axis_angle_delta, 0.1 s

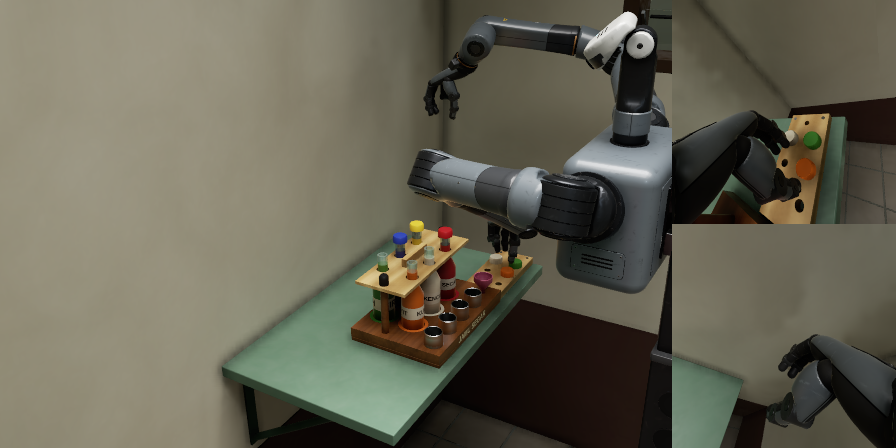R 629 -345 405, 0 0 -100, 97 -23 0, 50, tips 16 13 124, 27 80 125, 6 80 124, -13 40 66. L 385 -243 89, 0 0 -100, -72 69 0, 47, tips 17 -15 123, 26 -78 124, 6 -79 124, -13 -40 67. Base. Camera -300 1356 960, 56 -72 -41, -81 -59 -5

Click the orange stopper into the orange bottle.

right position: 0.0 0.0 0.0; gripper: 5.0; thumb: 0.0 0.0 0.0; index: 0.0 0.0 0.0; middle: 0.0 -0.1 0.0; ring: 0.0 0.0 0.0
left position: -0.4 -0.6 -2.0; rotation: -0.83 -0.35 -0.43 0.3; thumb: 0.0 0.0 0.0; index: 0.0 0.0 0.0; middle: 0.0 0.0 0.0; ring: 0.0 0.0 0.0
base: 0.0 0.0 0.0
